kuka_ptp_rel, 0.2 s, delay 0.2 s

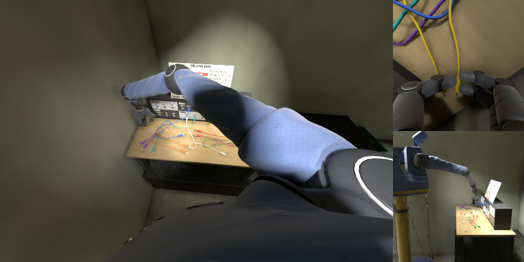R joints 82 -9 -125 43 -58 10 44, 946 135 4, 12 -5 -99, -26 96 -7, 4, tips 0 -15 158, 15 10 159, -15 12 160. Torso joints 909. Head -19 53. Camera 128 -8 857, 57 -20 -80, -32 -95 1

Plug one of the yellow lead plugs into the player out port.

PTP_REL {A1 0.60, A2 0.55, A3 0.43, A4 1.43, A5 -0.28, A6 -0.45, A7 0.50}
GRIP(0.0)
